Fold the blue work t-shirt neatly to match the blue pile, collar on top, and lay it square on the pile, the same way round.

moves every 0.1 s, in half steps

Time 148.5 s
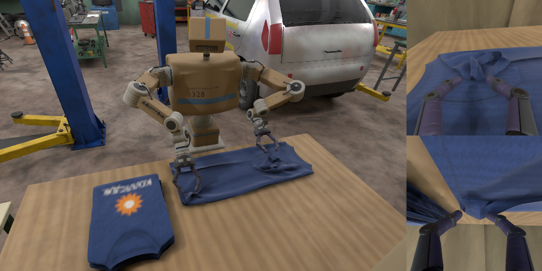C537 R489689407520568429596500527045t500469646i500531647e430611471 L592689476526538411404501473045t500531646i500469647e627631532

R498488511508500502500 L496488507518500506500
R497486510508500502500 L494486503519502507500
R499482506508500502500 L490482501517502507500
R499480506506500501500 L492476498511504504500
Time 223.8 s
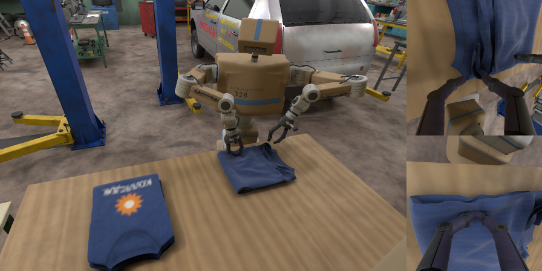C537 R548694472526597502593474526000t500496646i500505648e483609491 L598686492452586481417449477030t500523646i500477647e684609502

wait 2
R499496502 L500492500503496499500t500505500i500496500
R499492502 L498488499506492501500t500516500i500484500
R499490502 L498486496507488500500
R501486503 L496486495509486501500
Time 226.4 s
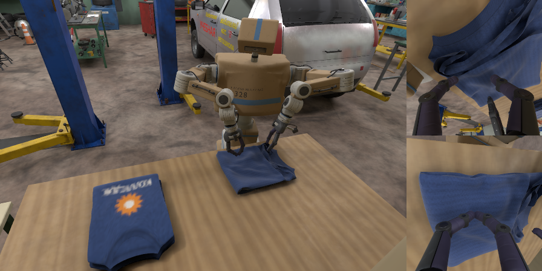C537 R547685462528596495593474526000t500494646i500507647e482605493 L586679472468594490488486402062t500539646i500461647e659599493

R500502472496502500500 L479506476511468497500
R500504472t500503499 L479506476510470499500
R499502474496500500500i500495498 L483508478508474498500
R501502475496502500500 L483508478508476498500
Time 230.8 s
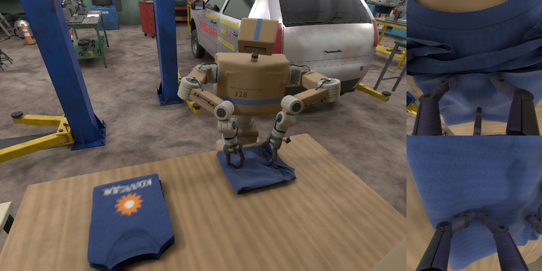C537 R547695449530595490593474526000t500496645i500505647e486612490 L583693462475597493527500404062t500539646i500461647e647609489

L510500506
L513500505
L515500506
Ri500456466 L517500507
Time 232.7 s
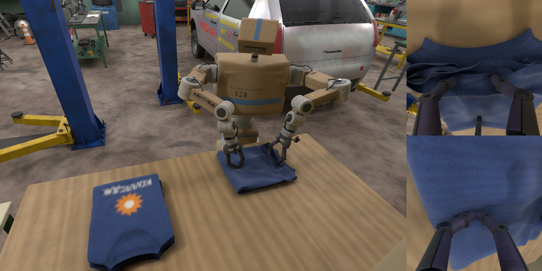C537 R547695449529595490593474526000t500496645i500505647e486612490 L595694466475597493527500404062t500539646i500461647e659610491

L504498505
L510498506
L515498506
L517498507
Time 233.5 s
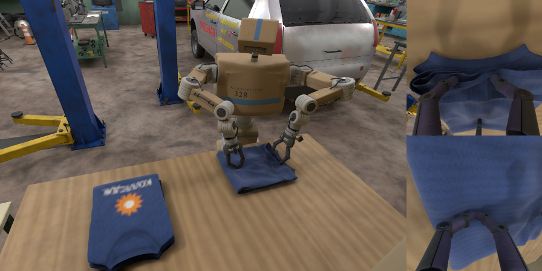C537 R547695449529595490593474526000t500496645i500505647e486612490 L601694468475597493527500404062t500539646i500461647e665609492

L517494507
L514492508
L514488508
L513486505
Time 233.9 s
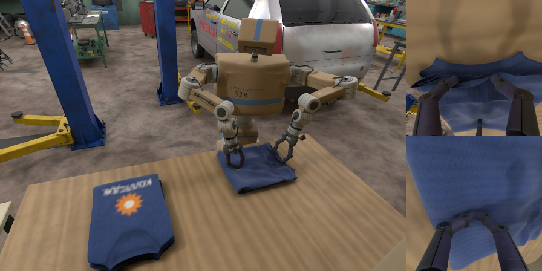C537 R547695449529595490593474526000t500496645i500505647e486612490 L604693469475597493527500404062t500539646i500461647e668608494

L513478505
L511472504
L510468506
L507468504
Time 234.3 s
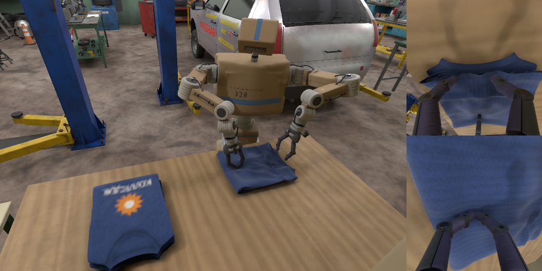C537 R547695449529595490593474526000t500496645i500505647e486612490 L606688469475597493527500404062t500539646i500461647e670605495

L505470503
L505476503
L502484504
L501492503
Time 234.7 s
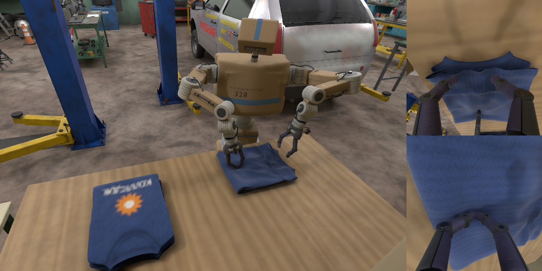C537 R547695449529595490593474526000t500496645i500505647e486612490 L607684470475597493527500404062t500539646i500461647e672603496

hold
hold
R500496504 L500498500500504500500
R500492504 L499496497499510497500
R498486503e502486501 L499496495500514496500
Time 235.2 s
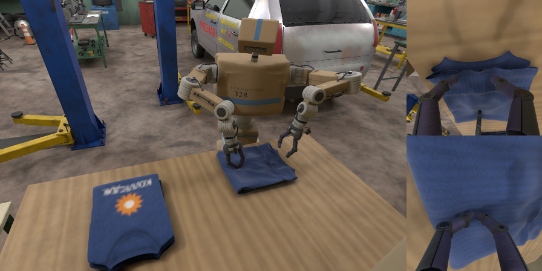C537 R547695450529595490593474526000t500495645i500505647e486611490 L607684469476597494524500403062t500539646i500461647e671602496

R497482505499500502500 L500494493501518494500
R496478507 L501496491501520494500
R494476506 L501494491500522493500
R494476506 L501494491500524493500
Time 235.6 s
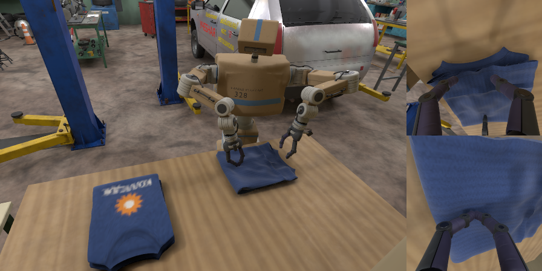C537 R546691450529595490593475526000t500495645i500505647e485608491 L607683467479598498510500400062t500539646i500461647e667601495

R493478508 L499494490500524493500
R494486506 L500496493501516494500
Rt500515493i500476486
Ri500477486
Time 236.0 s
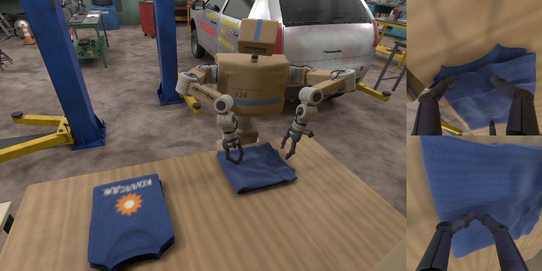C537 R545688451529595490593475526000t500495646i500505648e484606492 L607683465483599501498501400062t500539646i500461647e663599494

R501496503t500515493i500478487
Rt500510495i500485491
Rt500507496i500488493
Rt500506497i500490495
Rt500504497i500492495 Lt500496500i500504500
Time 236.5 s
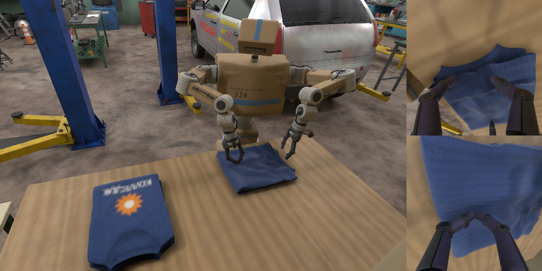C537 R545688451529595490593475526000t500494646i500506647e484606492 L607683465483599501498501400062t500539646i500461647e663599494

R497492505499500502500t500499498i500498497 L501496498499510497500t500495500i500505500
R493484508t500486500i500512499 L500496493500522493500t500495500i500505500
R489480510499500502500t500476501i500523501 L500494488501530491500t500495500i500505500
R487482511t500478501i500523501 L500494488501532491500t500495500i500505500
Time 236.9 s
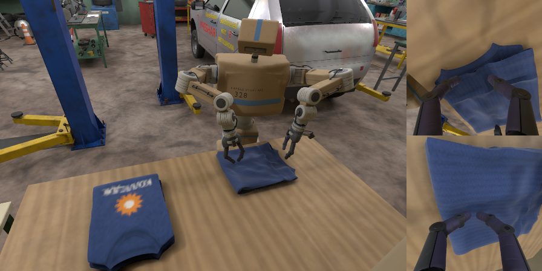C537 R544686452528595489593476526018t500481646i500516646e483605492 L607682464487599503486501401051t500534646i500466647e658598494

R485484514501498503500 L501492487500534488500t500498500i500502500
R485484514t500496500 L499492486500534488500t500489498i500515497
R484484516501498503500i500502500 L499494486500534488500t500496499i500506499
R479486516500498504500t500501500 L501494487502534489500t500501500i500500501
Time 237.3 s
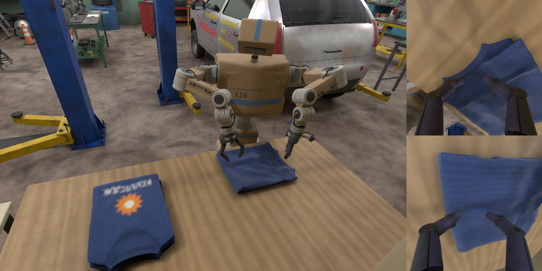C537 R541683454526596490594477527045t500469646i500530647e480603494 L607682460496600506462504408032t500525645i500476645e648595493

R478488517 L501494487502532489500i500495501
R477488519501498503500i500499500 L501494487499532490500i500496501
R476488521501496503500t500501500 L501494487499532490500
R476488521 L503494488501532491500
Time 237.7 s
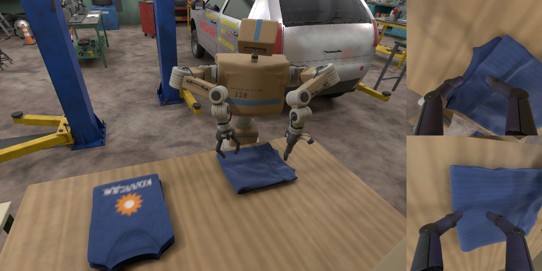C537 R536681458524596490593479529043t500470646i500530647e476601496 L608681457504600507442508419042t500530646i500472647e639594493

R475490518501498503500i500499500 L502494489501530491500
R475492518501498503500 L501494491501528491500
R477494519500498504500 L501494491501526491500
R477494519 L501496491501524491500
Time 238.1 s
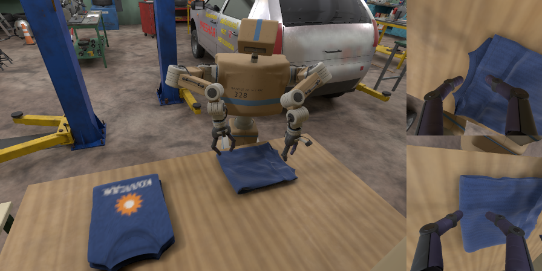C537 R531680461523597491593481530042t500470646i500529647e471600498 L608680455511599506429512431042t500530646i500471647e630594494

R481496517 L501496494500522493500
R482496515499498502500 L503496495499520495500
R485496514 L502496497499516495500
R486496512 L502496497500514496500
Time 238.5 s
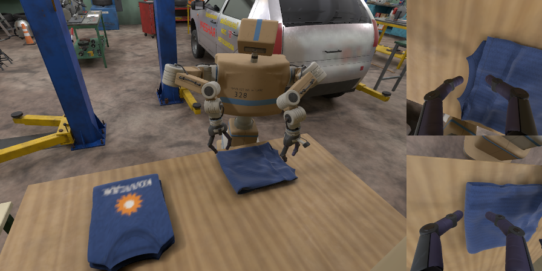C537 R526680464522597490593482531042t500470646i500529647e468600500 L608680452517598504419517444042t500530646i500471647e625594496

hold
R498496503502500501500
hold
hold
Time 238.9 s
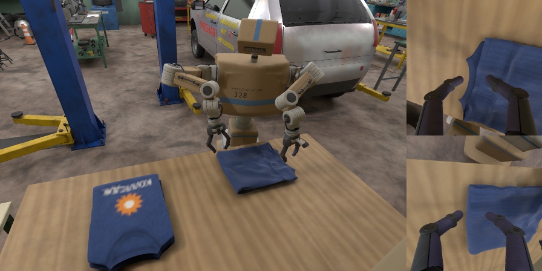C537 R525679464521597491593482531042t500470646i500529647e467599501 L608679452518598504417518446042t500530646i500471647e623594496

R502498504 L502498504
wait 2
L504500505
hold
L504498505
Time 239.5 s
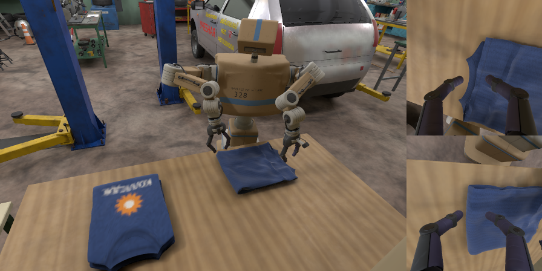C537 R525680465521597491593482531042t500470646i500529647e467600501 L608680452518598504418517446042t500530646i500471647e624594496

hold
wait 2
R505496503
R509496505 B501499498
R510498506500498500500 B503497497
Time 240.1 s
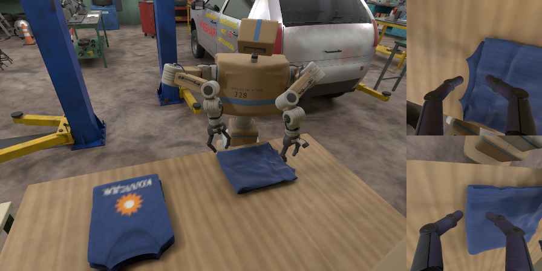C537 R526679465521597491593482531042t500470646i500529647e467599501 L608680452518598504417517446042t500530646i500471647e624594496

R513498505 B504496496
R518498506500498500500 B505495495
R523496509500498500500 B505494494
R525496512500496500500 B506493493
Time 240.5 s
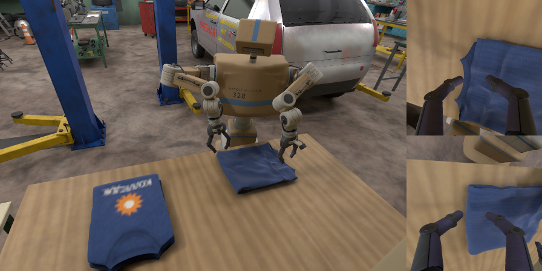C537 R525680465521597491593482531042t500470646i500529647e466599499 L604680449518598504417518448042t500530646i500471647e620594493

R527496513 B507493492
R530498513498496499500e521490492 B508492492
R532498512500496500500e525492489 B508491491
R536496514500496500500 B509490490
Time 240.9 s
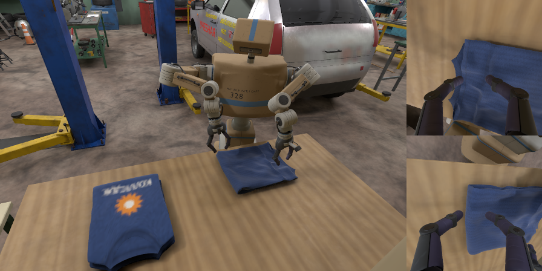C537 R525680465521597491593482531042t500470646i500529647e465598497 L597680445518598503415518450042t500530646i500471647e615594489

R538498515500496500500 B510490489
R542496515498494499500 B510489488
R542498515500494500500 B510488488
R543498518 B511488488
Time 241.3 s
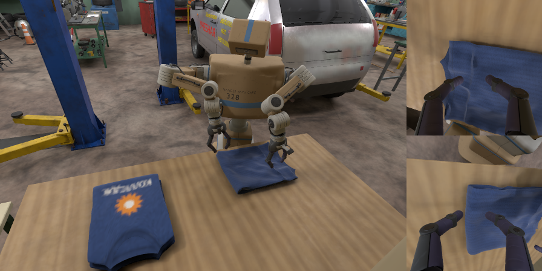C537 R526680465521597491593483532042t500470646i500529647e464598494 L588680440518598503414517453042t500530646i500471647e608594483

R543498518500496500500 B512488487
R545498517500494500500 B512487487
R545496517500494500500 B512487486
R544496519500494500500 B512487486
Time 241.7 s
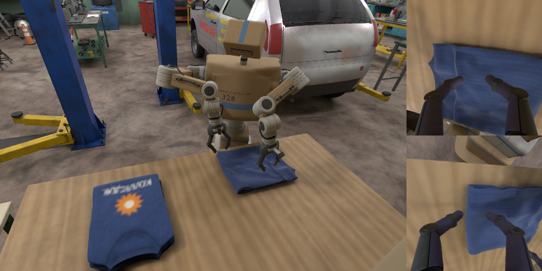C537 R525680465521597491593483531042t500470646i500529647e463598490 L578680435519598502412518456042t500530646i500471647e600594477

R546496520500494500500 B512487486
R547498518500494500500 B512486487
R545498517 B512487487
R545498517498494499500 B512487487
